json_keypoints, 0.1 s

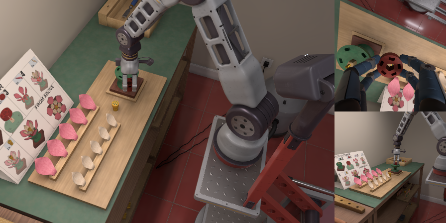R 676 -180 169, 1 0 -100, -37 93 -1, 39, tips 19 -28 146, 18 28 146, -18 27 146, -18 -29 146. Base. Camera 356 687 1147, 11 -62 -78, -96 -28 9
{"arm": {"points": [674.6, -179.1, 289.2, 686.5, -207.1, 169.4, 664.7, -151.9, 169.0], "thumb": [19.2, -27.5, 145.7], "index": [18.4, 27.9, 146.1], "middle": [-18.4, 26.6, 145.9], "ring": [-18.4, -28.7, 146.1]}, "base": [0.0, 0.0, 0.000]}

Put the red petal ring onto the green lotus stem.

{"arm": {"points": [703.3, -235.3, 310.0, 709.3, -257.2, 190.2, 698.0, -214.6, 189.9], "thumb": [18.4, -17.1, 142.7], "index": [19.4, 10.4, 141.0], "middle": [-17.4, 10.7, 141.0], "ring": [-17.4, -10.7, 141.1]}, "base": [0.0, 0.1, 0.000]}
